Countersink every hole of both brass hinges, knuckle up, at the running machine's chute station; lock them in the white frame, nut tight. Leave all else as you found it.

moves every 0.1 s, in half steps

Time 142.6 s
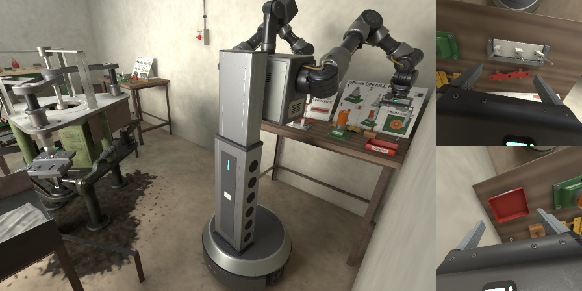C527 R709599507500600500434500575110e660493526 L631596595500600500434500575110e581486606

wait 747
B500500501
B500500507
B500500519
L498500502 B500500532
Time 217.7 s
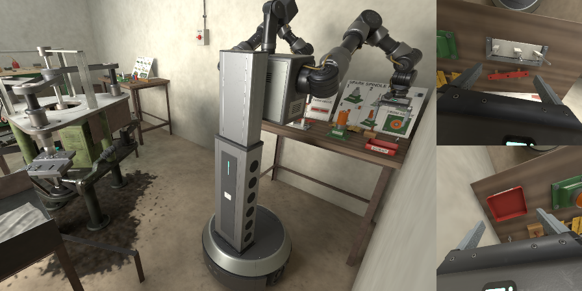C527 R709599509500600500433500574110e660493528 L630596596500600500433500574110e578486607

R498498504 B500500544
R497498506 L496500504 B500500554
B500500564
B500500571
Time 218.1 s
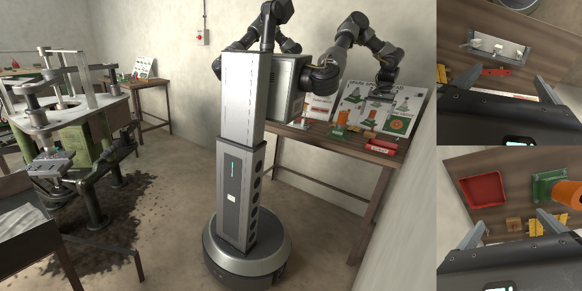C527 R707599536500600500422500563110e655493545 L614596609500600500422500562110e563485611

L498500500 B500500576
R498498502 B500500579
B500500580
B500500578
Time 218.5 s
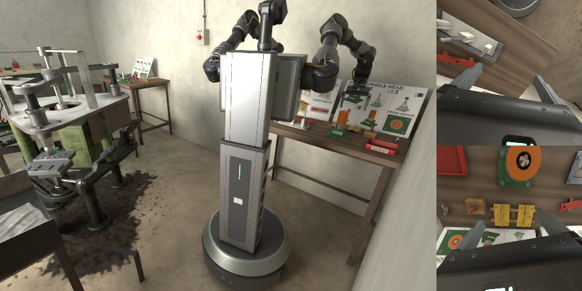C527 R696599572500600500410500543110e643493569 L589596622500600500410500543110e539485612

B500500575
R502500498 L500498498 B500500570
B500500562
B500500551
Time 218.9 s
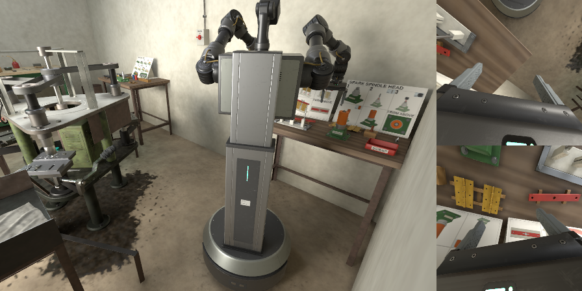C527 R679599601500600500403500524110e628493588 L565596629500600500403500524110e517485609

R502500498 B500500542
B500500530
R504500496 B500500517
R504500496 L504500500
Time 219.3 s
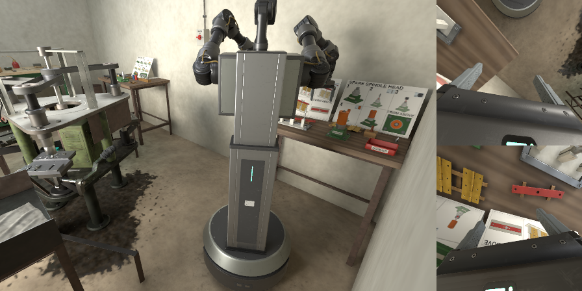C527 R670599613500600500401500515110e620493595 L553596630500600500401500515110e508485606

hold
hold
hold
hold
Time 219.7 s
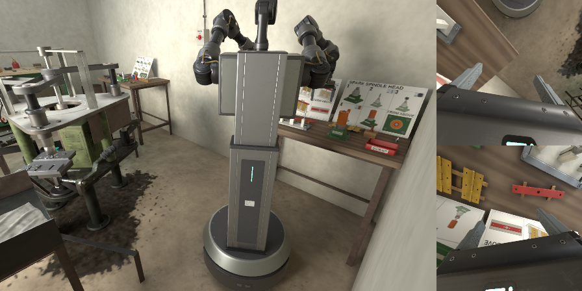C527 R671599613500600500401500515110e621493595 L554596630500600500401500515110e508486606

hold
hold
hold
hold
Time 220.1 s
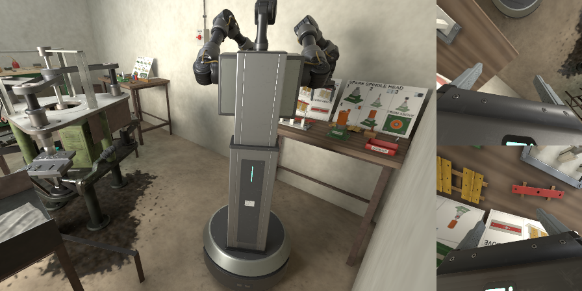C527 R670599613500600500401500515110e621493595 L554596630500600500401500515110e508486606

hold
hold
hold
hold
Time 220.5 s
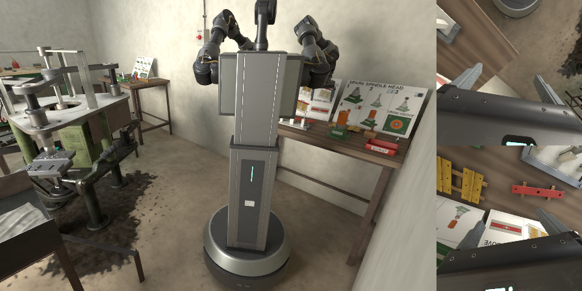C527 R670599613500600500401500515110e621493595 L554596630500600500401500515110e508486606

hold
hold
hold
hold
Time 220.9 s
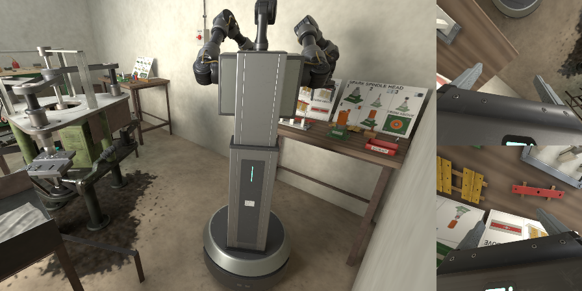C527 R670599613500600500401500515110e621493595 L554596630500600500401500515110e508486606

R508504495500482500460 L482498498502488504500
R515508489500462500460 L461494494503472510500
R524514482500436500460 L435492490506452516500e469496507
R530516477500416500460 L416488488508438521500e452506519
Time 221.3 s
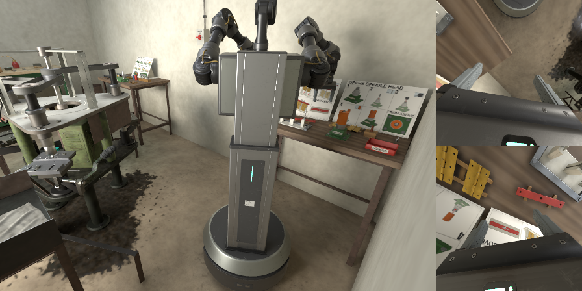C527 R673600611500600500400500491089e622495596 L547595629494600501400494497110e505484606

R536520474500406500460 L402488485510430523500e442514526
R536520474500402500460 L396486484510426525500e451508517
R538522472500400500460 L392486482513424527500e451512517
R538522472500398500470 L394486482517422527500e457508512
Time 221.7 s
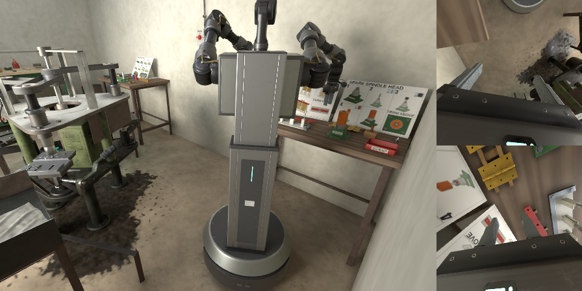C527 R680604606500600500427500431040e628502599 L527592626477597502416481449110e494486610

R538520472500400500500 L394486482521424526500
R538520474502400500500 L394484484525426528500
R538520472502400500500 L392484484529428527500
R539522472500398500500 L394484482531428527500e485484489
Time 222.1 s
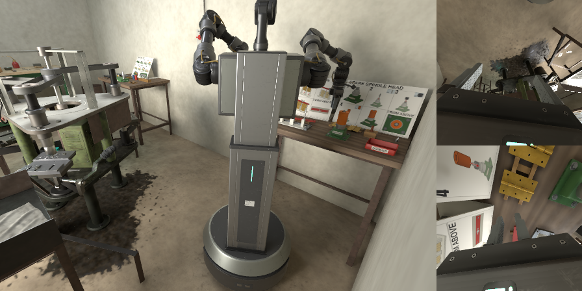C527 R688609601500600500488500401024e634509601 L506589623460591501456481412110e487486610

R538522472500398500500 L400484482531432527500e489484489
R538522472500400500500 L408484483529438525500e489490493
R536526472502404500500 L426488487522452520500e486498497
R532532477502414500500 L449492491515466515500
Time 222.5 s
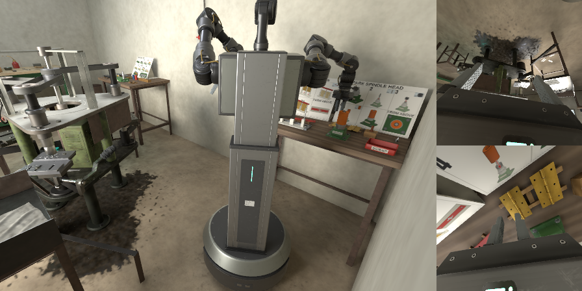C527 R695613595499600500554500416024e641517601 L488586619445584497499496400110e484484608

R521540486500444498500 L473496495509482507500
R509544493500474498500
R500530500 L498500500
R500512500
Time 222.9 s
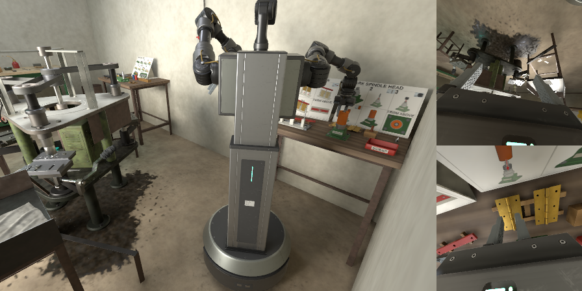C527 R698621593500600500574500432024e644524602 L484586619443582496507500400110e483484608

hold
hold
hold
hold
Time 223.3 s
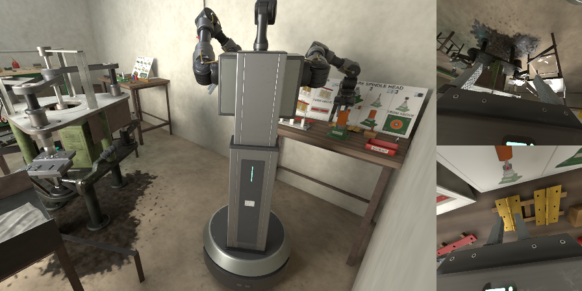C527 R698621593500600500573500432024e644524602 L484586619443582496507500400110e483484608

hold
hold
hold
hold
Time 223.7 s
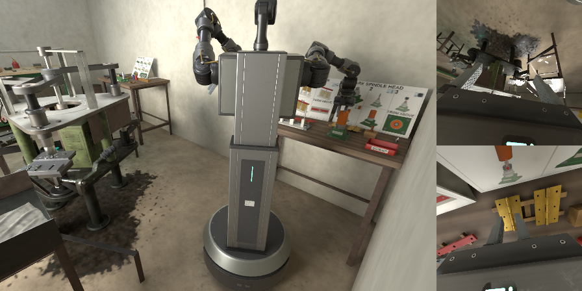C527 R698621593500600500573500432024e644524602 L484586619443582496507500400110e483484608

hold
hold
hold
hold
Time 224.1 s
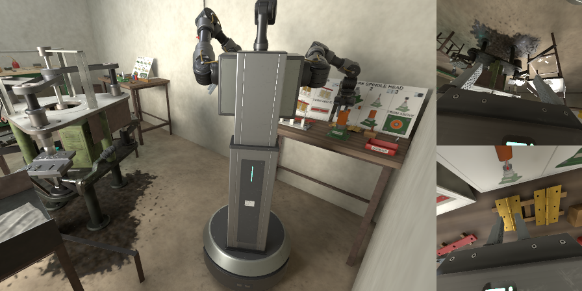C527 R698621593500600500573500432024e644524602 L484586619443582496507500400110e483484608

hold
hold
hold
hold
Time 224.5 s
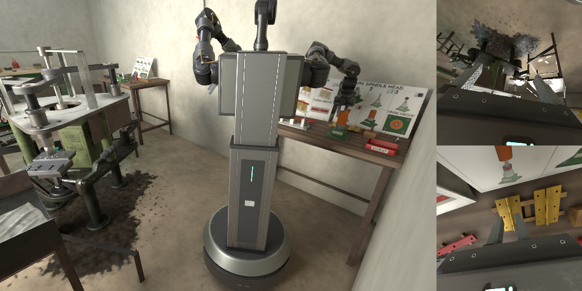C527 R698621593500600500573500432024e644524602 L484586619443582496507500400110e483484608

hold
hold
hold
hold
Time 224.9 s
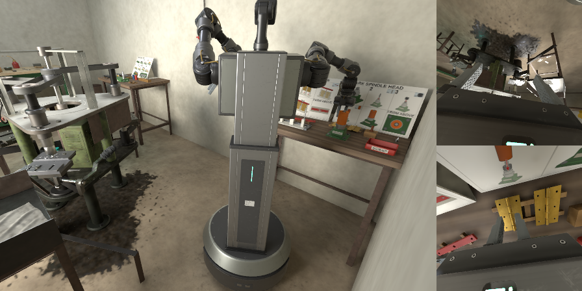C527 R698621593500600500573500432024e644524602 L484586619443582496507500400110e483484608

hold
hold
hold
hold
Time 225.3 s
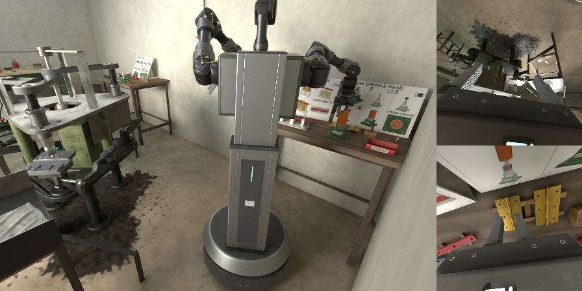C527 R698621593500600500573500432024e644524602 L484586619443582496507500400110e483484608

hold
hold
hold
hold
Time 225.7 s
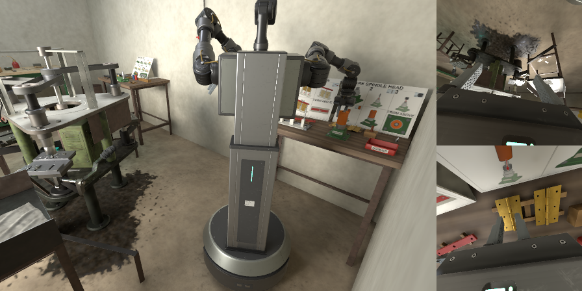C527 R698621593500600500573500432024e644524602 L484586619443582496507500400110e483484608

hold
hold
hold
hold
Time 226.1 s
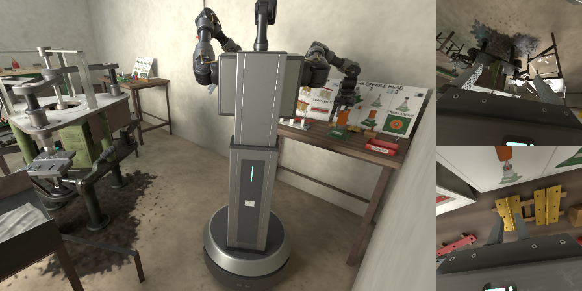C527 R698621593500600500573500432024e644524602 L484586619443582496507500400110e483484608

hold
hold
hold
hold
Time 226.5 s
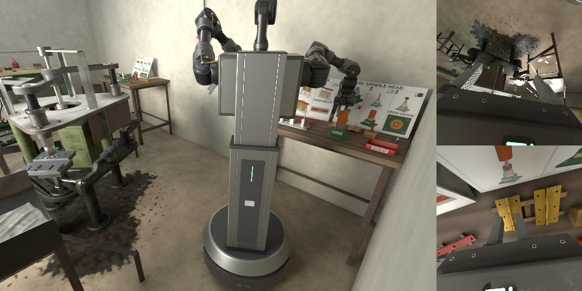C527 R698621593500600500573500432024e644524602 L484586619443582496507500400110e483484608

hold
hold
hold
hold
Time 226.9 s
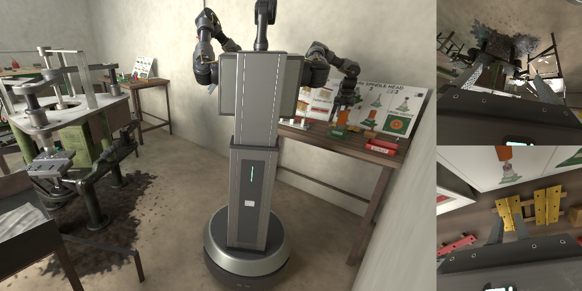C527 R698621593500600500573500432024e644524602 L484586619443582496507500400110e483484608

hold
hold
hold
hold
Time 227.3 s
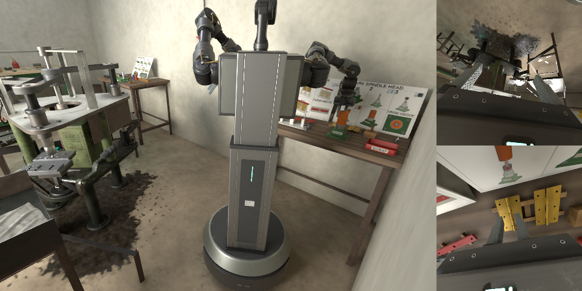C527 R698621593500600500573500432024e644524602 L484586619443582496507500400110e483484608

R500516500500500500497
R502532500
R504546500
R504546502
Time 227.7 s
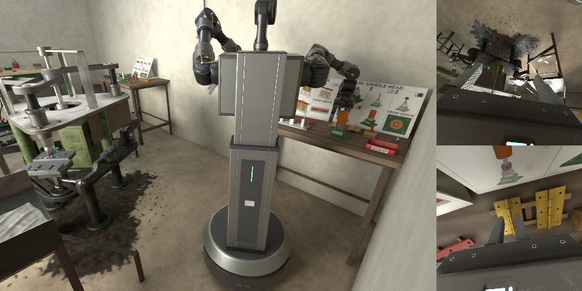C527 R698625593500600500573500432021e645528602 L484586619443582496507500400110e483484608

R500540500
R500528500500500500500
R500516500
hold
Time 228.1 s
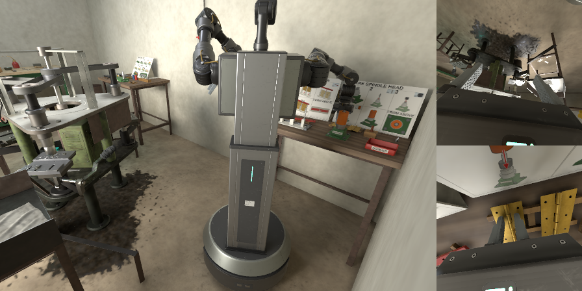C527 R699632593500600500573500432021e646533602 L484586619443582496507500400110e483484608

hold
R500502500500500500479
hold
hold
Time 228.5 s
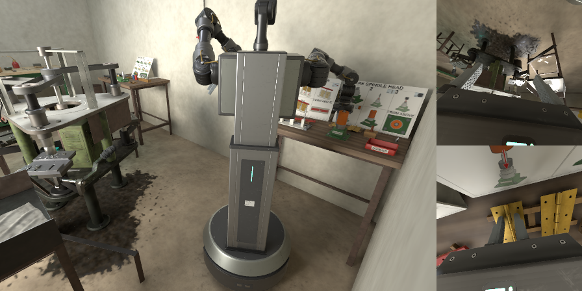C527 R699632593500600500573500432014e646533602 L484586619443582496507500400110e483484608

hold
hold
hold
hold
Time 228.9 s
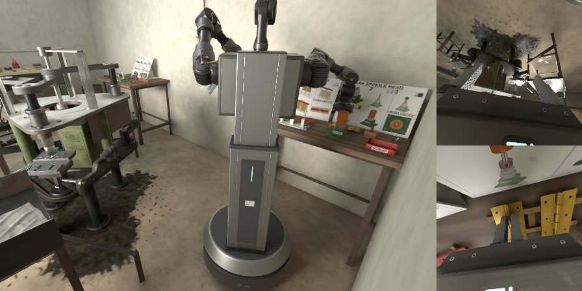C527 R699632593500600500573500432007e646533602 L484586619443582496507500400110e483484608

hold
hold
hold
hold
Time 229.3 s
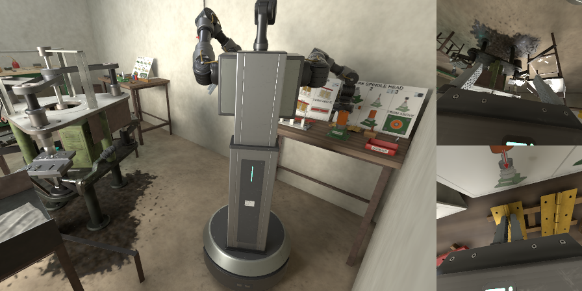C527 R699632593500600500573500432007e646533602 L484586619443582496507500400110e483484608

hold
hold
hold
hold
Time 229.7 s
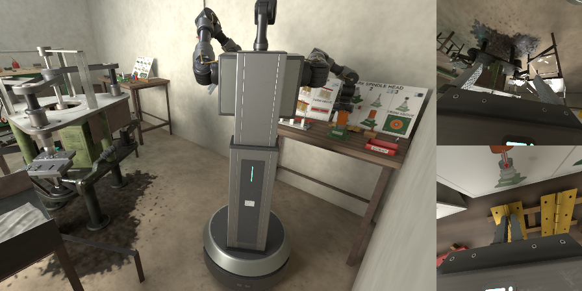C527 R699632593500600500573500432007e646533602 L484586619443582496507500400110e483484608

hold
hold
hold
hold
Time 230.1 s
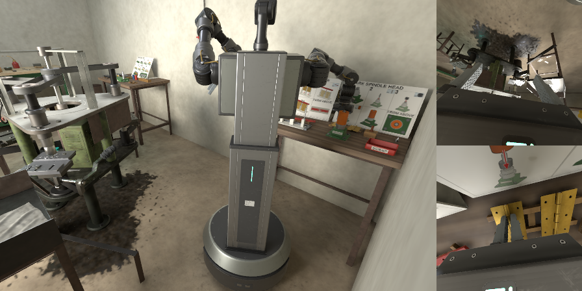C527 R699632593500600500573500432007e646533602 L484586619443582496507500400110e483484608

hold
hold
hold
hold
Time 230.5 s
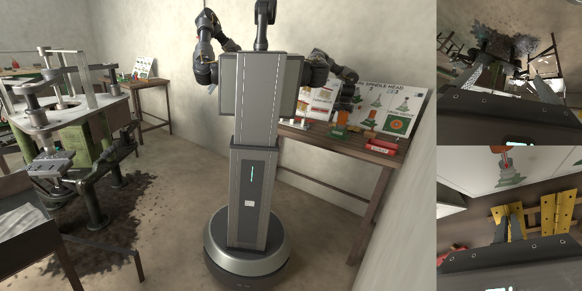C527 R699632593500600500573500432007e646533602 L484586619443582496507500400110e483484608

hold
hold
hold
hold
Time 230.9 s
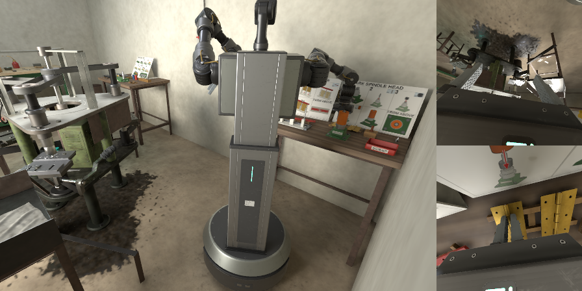C527 R699632593500600500573500432007e646533602 L484586619443582496507500400110e483484608

hold
hold
hold
hold
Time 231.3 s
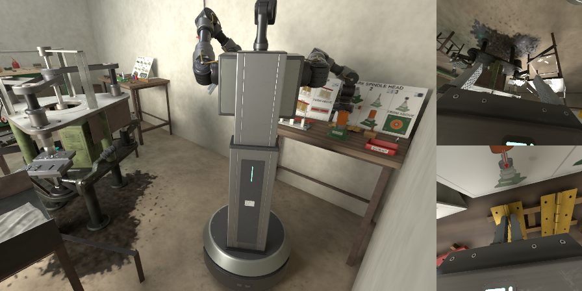C527 R699632593500600500573500432007e646533602 L484586619443582496507500400110e483484608

hold
hold
hold
hold
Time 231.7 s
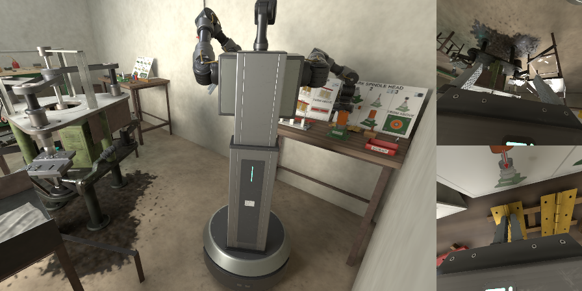C527 R699632593500600500573500432007e646533602 L484586619443582496507500400110e483484608

hold
R500484500e500482498 L502500502502500496500
R500462498e498464496 L503502506505502487500
R496434498 L501504510508502477500
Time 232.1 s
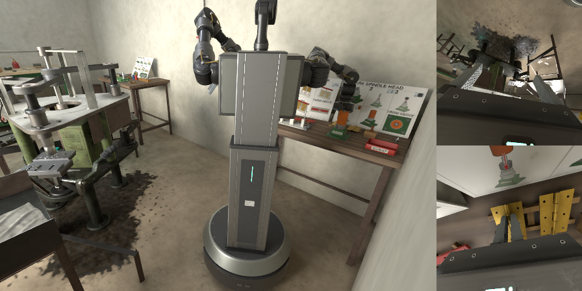C527 R699630593500600500573500432007e646530602 L485586619446584497506501400110e481483608

R486416497 L499504512511504469500
R459412494 L500504516513504465500
R431420491 L502504518512504463500e392510484
R416428488 L504504518512504463500e382526485
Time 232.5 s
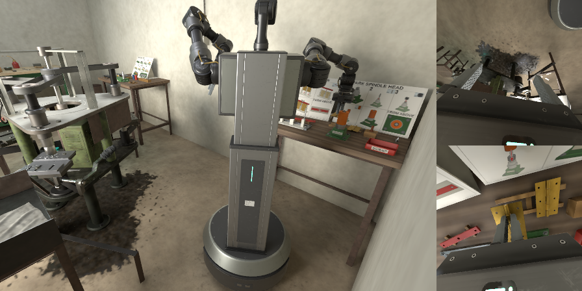C527 R692614592500600501573500432007e637518603 L485587622466594506505508400110e462483605

R412430488 L502504518512504463500e384534481
R408432489 L502504518512504463500e385546479
R410432489 L504502516512506463500e385554475
R414436488 L504502516514506462500e391558470
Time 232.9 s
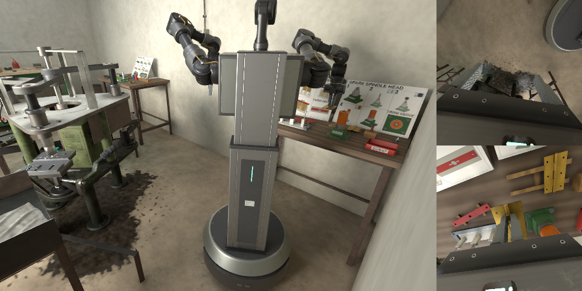C527 R674600590500600500573500432007e619507602 L486587626491599515505515401110e439491601

R422440487 L504502518514504462500e398558464
R437452490498500502500 L504500518512504463500e402566459
R457466492 L506500516512504463500e403580457
R478482496 L506498516512504463500
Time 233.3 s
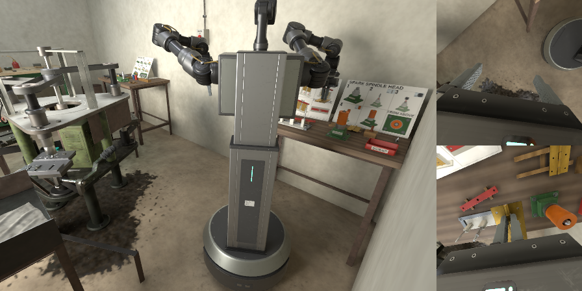C527 R662591588500600500573500432007e605499599 L486588629514596522506522403110e420505593

L506498516512504463500
L506496518512504463500
L506496516512504463500
L504496516512504463500
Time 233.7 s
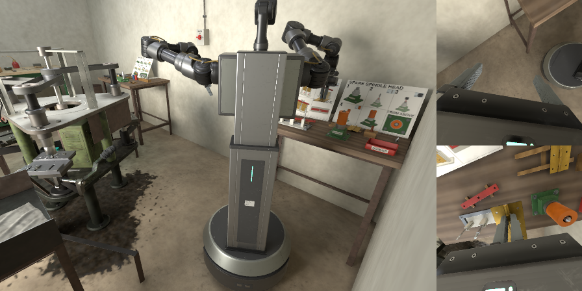C527 R661589588500600500573500432007e604499598 L488587632538588530510528405110e405519583

L502496516512504463500
L502496516513504465500
L501494514513504467500
L501494510511504473500
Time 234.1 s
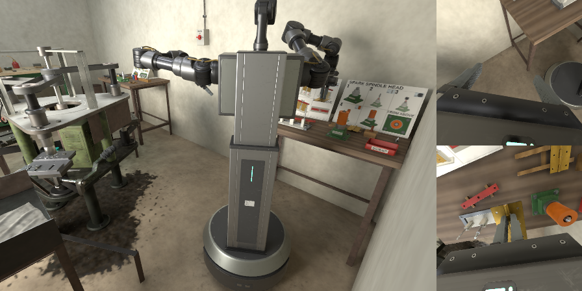C527 R661589588500600500573500432007e604499599 L488586636561571536515534407110e397531572

L501496506508502479500
hold
L500500502
hold
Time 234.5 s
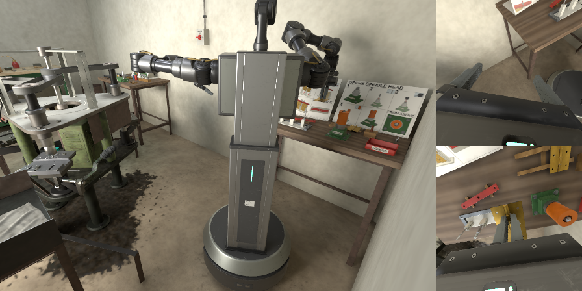C527 R661589588500600500573500432007e604499599 L488586636567564538518536408110e395535568

hold
hold
hold
hold
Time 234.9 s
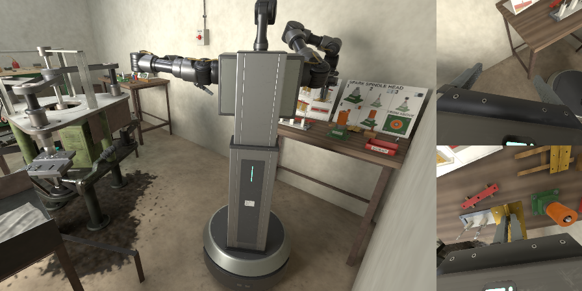C527 R661590588500600500573500432007e604499599 L488586637567564538518536408110e395535568

hold
hold
hold
hold
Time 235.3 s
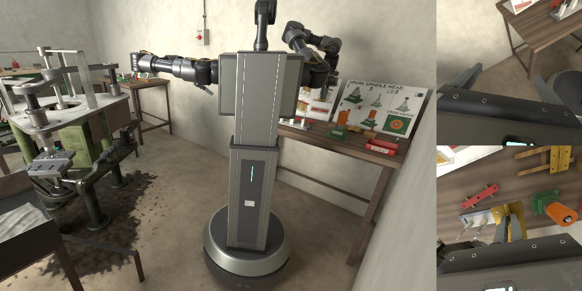C527 R661590588500600500573500432007e604499599 L488586637567564538518536408110e395535568

hold
hold
hold
B500500503
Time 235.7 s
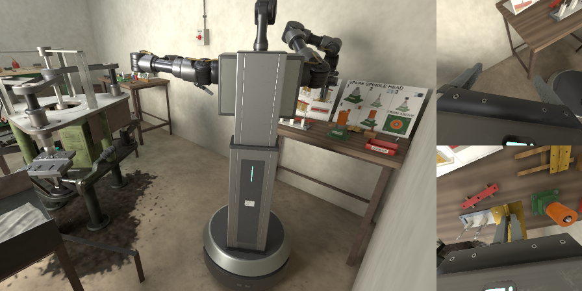C527 R661590588500600500573500432007e604499599 L488586637567564538518536408110e395535568

B500500509
B500500518
B500500527
R496498502 L498500498 B500500536
